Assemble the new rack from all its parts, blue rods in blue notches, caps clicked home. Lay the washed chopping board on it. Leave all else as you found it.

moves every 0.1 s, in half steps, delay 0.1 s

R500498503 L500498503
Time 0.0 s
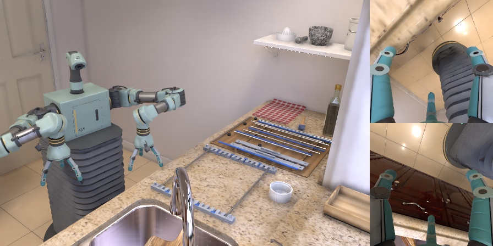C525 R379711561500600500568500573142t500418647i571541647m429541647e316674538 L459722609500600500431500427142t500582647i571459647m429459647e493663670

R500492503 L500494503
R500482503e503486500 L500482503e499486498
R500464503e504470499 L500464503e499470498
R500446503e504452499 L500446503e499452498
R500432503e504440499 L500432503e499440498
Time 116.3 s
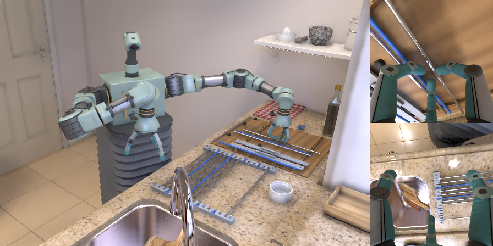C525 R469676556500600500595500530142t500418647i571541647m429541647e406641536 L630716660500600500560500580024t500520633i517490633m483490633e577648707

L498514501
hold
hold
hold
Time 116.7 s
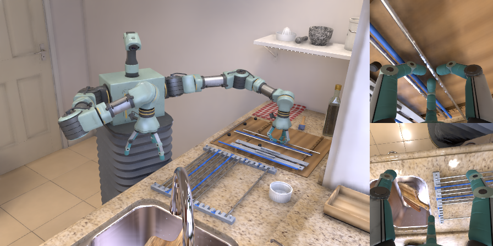C525 R469676556500600500595500530142t500418647i571541647m429541647e406641536 L630719660500600500560500580024t500520633i517490633m483490633e578648707

hold
Lt500496500i496503500m505503500
hold
Lt500496500i496503500m505503499
Lt500496500i495503500m505503499
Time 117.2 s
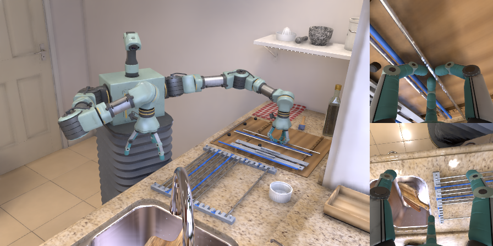C525 R469676556500600500595500530142t500418647i571541647m429541647e405641536 L630719660500600500560500580016t500516633i514492633m486492633e578649707

Lt500496500i495502500m505503500
Lt500501500i495502500
Li495503500m505503500
Li495504499m505503499
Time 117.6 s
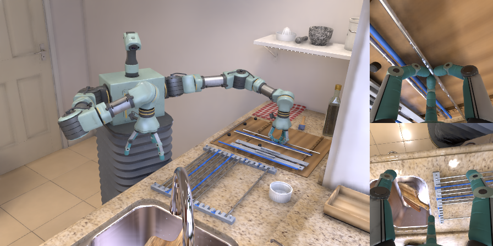C525 R469676556500600500595500530142t500418647i571541647m429541647e406641536 L630719660500600500560500580009t500515633i509494633m490494634e578649707

Li495504499m505503499
Lt500497499i498502498m502502498
Lt500495498i496502496m504503496
Lt500493496i493504493m507504493
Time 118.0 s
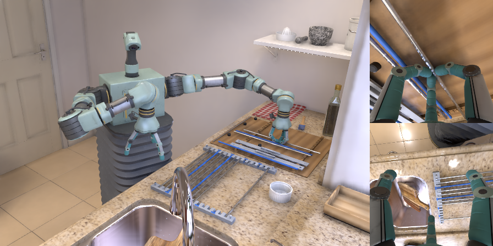C525 R469676556500600500595500530142t500418647i571541647m429541647e406641536 L630719660500600500560500580006t500517633i507496633m493496633e578649707

L496482501
L494454499t500493496
L483428485500508500500
R496498501 L464414462501518502500e500468487
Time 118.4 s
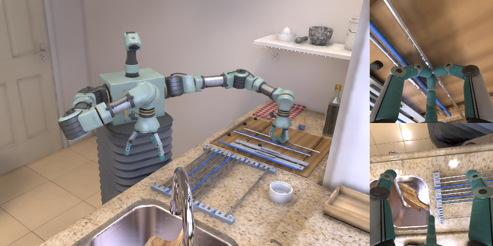C525 R469676556500600500595500530142t500418647i571541647m429541647e406641536 L630717660500600500560500580005t500515632i507497632m493496632e577648707

L439422434500532503500
L422446411501542504500
L409470398499550506500
L403486390500554507500
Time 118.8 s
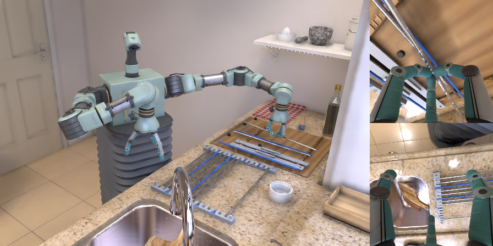C525 R469676556500600500595500530142t500418647i571541647m429541647e405641536 L622706650498600500572501570005t500515632i507496632m493496632e578644706

L400494390499554508500
L399496388499554508500
L399496388498554507500
L399496388498554507500
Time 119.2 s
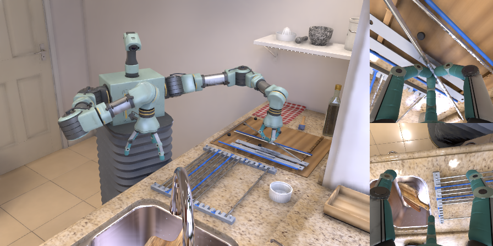C525 R469676556500600500595500530142t500418647i571541647m429541647e406641536 L608706633495600501588504547005t500515632i507496632m493496632e579641698

L399496388498554507500e504476404
L399496388498554507500
L399496388499554508500
L399496388499554508500
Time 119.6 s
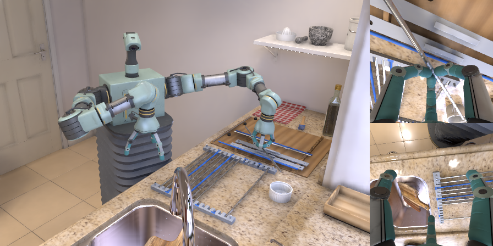C525 R469676556500600500595500530142t500418647i571541647m429541647e406641536 L594705616492600502597508521005t500515632i507496632m493496632e580638685

L401496387499554508500
L401496387498554507500
L401498387498554507500
L399498388498556507500
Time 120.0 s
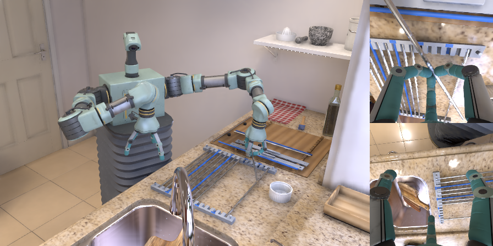C525 R469676556500600500595500530142t500418647i571541647m429541647e406641536 L579705599489599504599512493005t500515632i507496632m493496632e579636668

L399498388498556507500
L399496388498554507500
L400504390498554507500
L401518392498552507500
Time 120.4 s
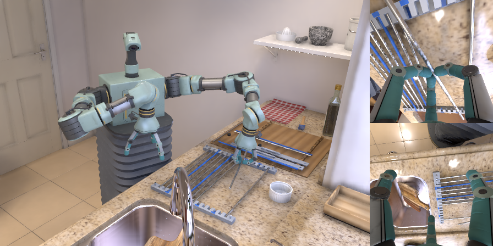C525 R469676556500600500595500530142t500418647i571541647m429541647e406641536 L565706582487599507593515465005t500515632i507496632m493496632e574635650

L418538409499544506500
L442558438498530504500
L468558469
L486542488
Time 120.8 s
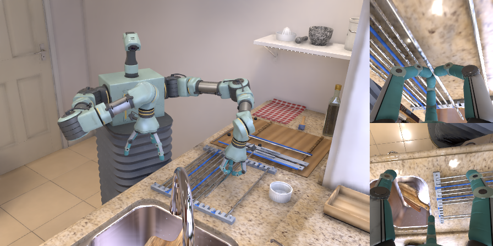C525 R468676556500600500595500530142t500418647i571541647m429541647e406641536 L554711569486598510582518446004t500515632i507496632m493496632e567638633

hold
L498506501
hold
hold
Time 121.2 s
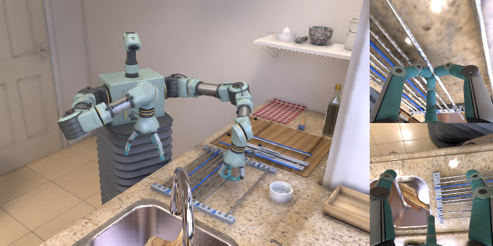C525 R469676556500600500595500530142t500418647i571541647m429541647e406641536 L553716568486598510581517444005t500515632i507496632m493496632e566641631

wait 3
L498498504
hold
L498498504
hold
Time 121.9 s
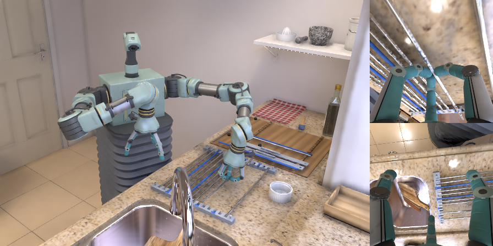C525 R469676556500600500595500530142t500418647i571541647m429541647e406641536 L553716568486598510581517445005t500515632i507496632m493496632e566642631

hold
L496500501500496500500
L492504499500492500500
L492508499
L493512498
L496512501
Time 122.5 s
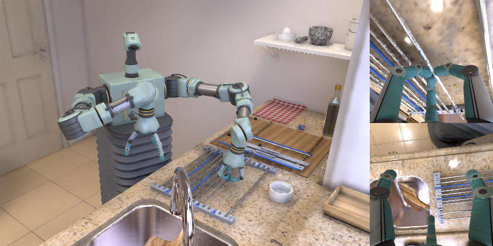C525 R469676556500600500595500530142t500418647i571541647m429541647e406641536 L552717567485598509583517447005t500515632i507496632m493496632e566642631

L498512501
L501508504
L503506508
L503504508
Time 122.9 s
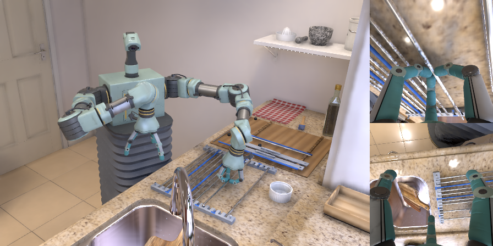C525 R469676556500600500595500530142t500418647i571541647m429541647e406641536 L552719567485598509583518447005t500515632i507496632m493496632e566644631

L500506507
L498506504502500499500
L497506502503500498500
hold
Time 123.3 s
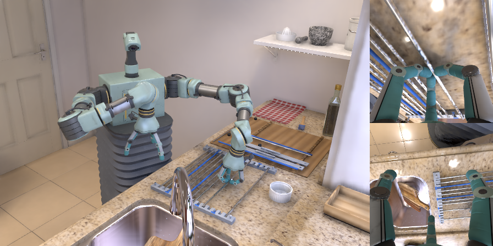C525 R469676556500600500595500530142t500418647i571541647m429541647e406641536 L552720568485598509583517447004t500515632i507496632m493496632e566644631

hold
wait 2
Lt500497498i496502497m504503497
Lt500500499i499500500m501500500
Lt500502500i501499500m499499500
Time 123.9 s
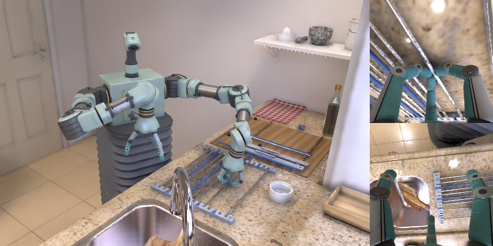C525 R469676556500600500595500530142t500418647i571541647m429541647e406641536 L552721568486598511583517448005t500515632i507496632m493496632e566644630

Lt500503500i503499500m497499500
Lt500504500i504498500m496498500
Lt500506500i509495500m491495500
Lt500502500
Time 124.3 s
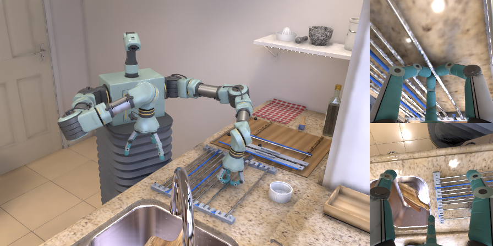C525 R469676556500600500595500530142t500418647i571541647m429541647e406641536 L552721568486598511583517448010t500518632i509495633m491494633e566644630

Lm494497500
Lt500498500
hold
L500484503
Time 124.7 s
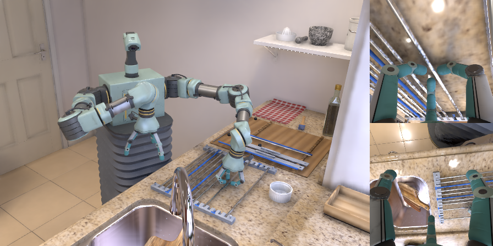C525 R469676556500600500595500530142t500418647i571541647m429541647e406641536 L552721568486598511583517448023t500520633i516491633m484490633e566644630

L500458503
L508430514498494501500
L523408533498484504500
L544412560498472507500
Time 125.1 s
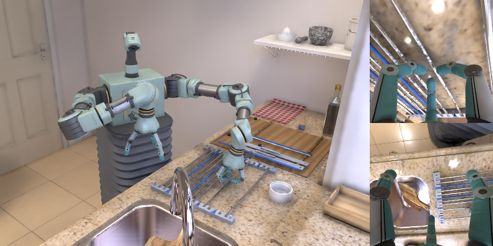C525 R469676556500600500595500530142t500418647i571541647m429541647e406641536 L553717568486598510584517448023t500519633i517491633m484490633e566642631

L562434584499460508500
L574464602499454511500
L581484609499450511500e551502622
L583494611497448512500
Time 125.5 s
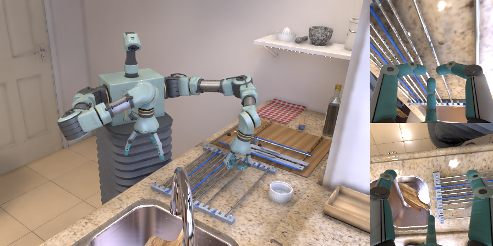C525 R468676556500600500595500530142t500418647i571541647m429541647e406641536 L560706578481598506590520462023t500519633i517491633m484490633e572637644

L583496611497448512500
L581498612498448514500
L581496612499448511500
L581496612499446511500
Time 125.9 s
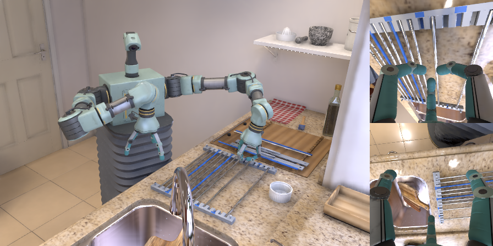C525 R469676556500600500595500530142t500418647i571541647m429541647e406641536 L573706594474597499596526487023t500519633i517491633m484490633e579639665

L581496612499446511500
L581498612499446511500
L581498612497448512500
L581498612497448512500
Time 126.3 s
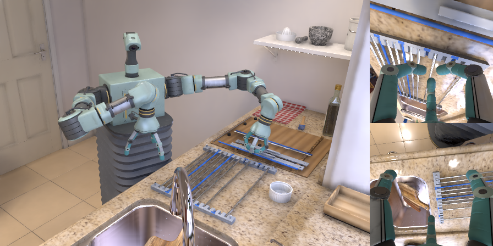C525 R469676556500600500595500530142t500418647i571541647m429541647e406641536 L585705611470595490594532514023t500519633i517491633m484490633e581642684

L580498610497448512500
L578498611499448511500
L580498610499448511500
L581496612499448511500
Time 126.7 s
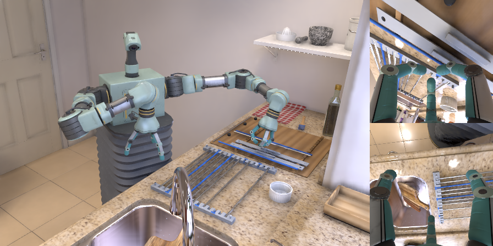C525 R469676556500600500595500530142t500418647i571541647m429541647e406641536 L597706627468592479585538537023t500519633i517491633m484490633e579646700

L581496612499448511500
L581502612499448511500
L578512611499448511500
L566528596499454511500
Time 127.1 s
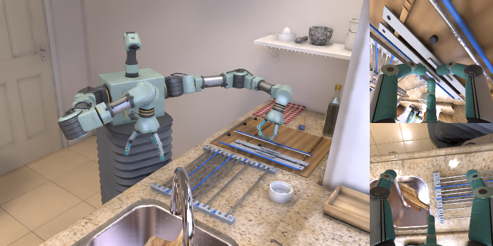C525 R469676556500600500595500530142t500418647i571541647m429541647e405641536 L610705643469590470569543558023t500519633i517491633m484490633e577649710

L545548569498468507500
L525552539500482503500
hold
L503518508500496500500
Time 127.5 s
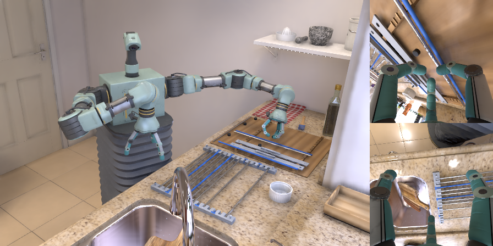C525 R469676556500600500595500530142t500418647i571541647m429541647e405641536 L618711655471588463554547570023t500519633i517491633m484490633e575652714

hold
hold
hold
hold
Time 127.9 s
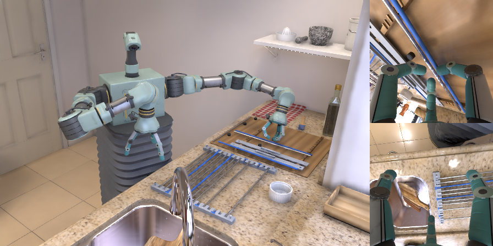C525 R469676556500600500595500530142t500418647i571541647m429541647e405641536 L619714656472588462553547570023t500519633i517491633m484490633e575652714

hold
hold
L493496498
hold
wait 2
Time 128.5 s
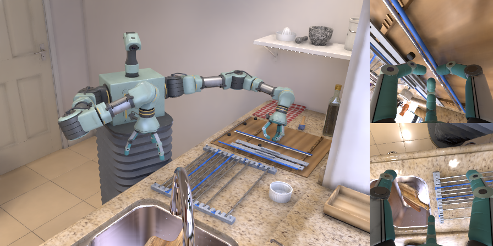C525 R469676556500600500595500530142t500418647i571541647m429541647e405641536 L619714656472588462553547571023t500519633i517491633m484490633e575652714

hold
L497504500
L497512500
L497518500
L496518501
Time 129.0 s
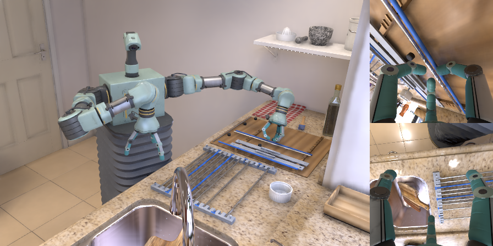C525 R469676556500600500595500530142t500418647i571541647m429541647e405641536 L619715656472588462553547571023t500519633i517491633m484490633e575652714

L496512501
L496506501
hold
hold
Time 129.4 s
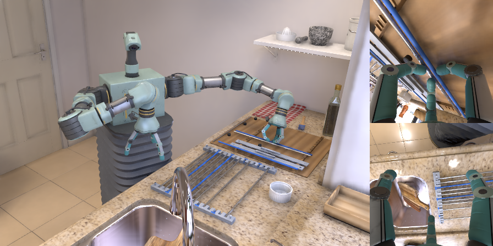C525 R469676556500600500595500530142t500418647i571541647m429541647e405641536 L619718656472588462553547571023t500519632i517491633m484490633e575653714

hold
Lt500495500i495503500m504503500
hold
Lt500495500m504503500
Lt500501500i495502500m505503500
Li496502500
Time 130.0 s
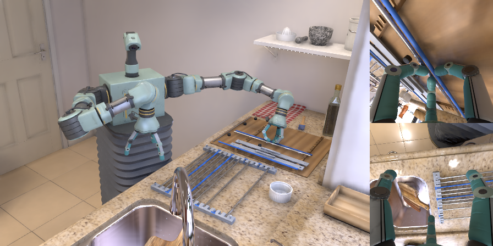C525 R469676556500600500595500530142t500418647i571541647m429541647e405641536 L619718656472588462553547571014t500515633i512493633m487493633e575653714

Li496503500m505502500
Li496503500m505502500
Li496503500m504502500
Li495502500m504503500
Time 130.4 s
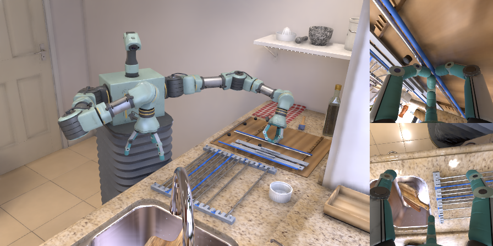C525 R469676556500600500595500530142t500418647i571541647m429541647e405641536 L619718656472588462553547571008t500517633i508496633m492495633e575653714

Lt500498499i498501498m502501498
Lt500496498i496502496m504502496
hold
L497482500t500495498i495502496m505502496
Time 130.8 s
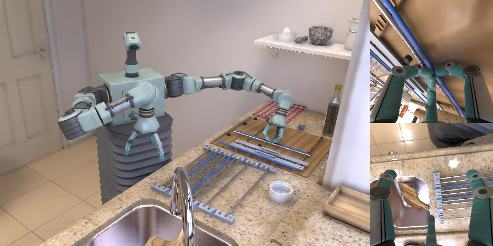C525 R469676556500600500595500530142t500418647i571541647m429541647e405641536 L619718656472588462553547570005t500516632i507497633m493497633e575653714

L494454499i495502497
L482430483500508497500
L461422459501522492500i494503496m506503496
L438432432502536486500t500495498i493504495m506504496
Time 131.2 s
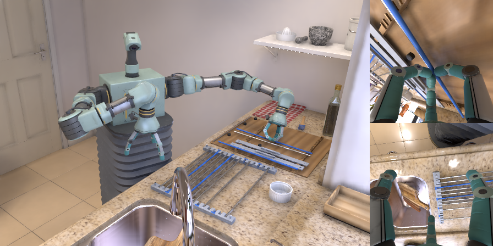C525 R469676556500600500595500530142t500418647i571541647m429541647e405641536 L618714655472588462553547570004t500515632i506496633m494496632e575652714

Re503502500 L422454411504544482500m507505495e509478473
L413474403504550479500t500495497i492505494e512478463
L410486400504552479500e515476451
L409492398503552480500e516476442
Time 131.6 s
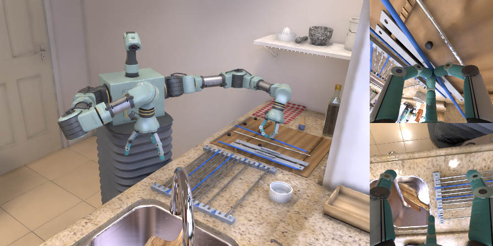C525 R469676556500600500595500530142t500418647i571541647m429541647e405641536 L609706644472591470570541559004t500515632i506496633m494496632e576650712

L409494398503552480500
L408496397501552479500
L406496398501552479500
L406496398501552479500
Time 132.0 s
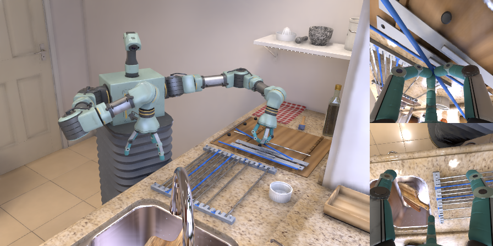C525 R469676556500600500595500530142t500418647i571541647m429541647e406641536 L596705629475594479587532538004t500515632i506496633m494496632e578646704

L406496398503552480500
L406496398503552480500
L406496398503552480500
L406496398503552480500e497470378
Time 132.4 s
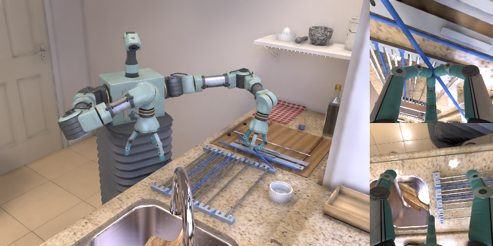C525 R469676556500600500595500530142t500418647i571541647m429541647e406641536 L583705613480597486597522514004t500515632i506496633m494496632e580643690

L406496398503552480500e490466372
L406496398501552479500
L407496400501552479500
L407496400501552479500
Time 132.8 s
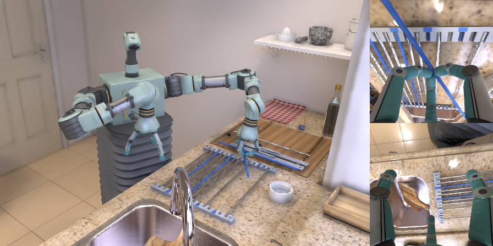C525 R469676556500600500595500530142t500418647i571541647m429541647e406641536 L570706598488599492599511487004t500515632i506496633m494496632e580638672

L407496400501552479500
L407504400503552480500
L407518402503552480500
L421538417502544483500
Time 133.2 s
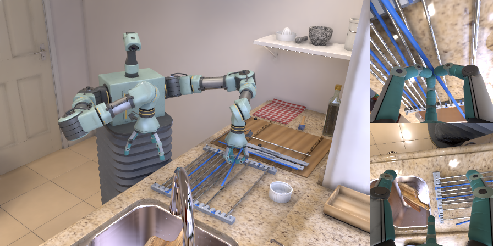C525 R469676556500600500595500530142t500418647i571541647m429541647e406641536 L558706582497600496592501461004t500515632i506496633m494496632e575634653

L443560443500530487500
L470560470
L487544490
hold
